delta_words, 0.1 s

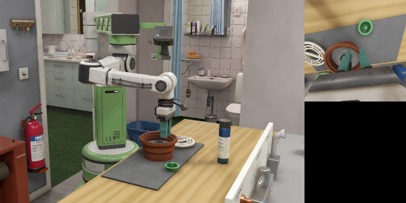R 62 451 1362, 0 100 0, -44 0 -90, 27. Base. Camera 591, 0 22 97, 100 -1 0

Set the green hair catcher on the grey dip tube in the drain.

R right 17 down 14 near 44 tipaway 0 B500500500
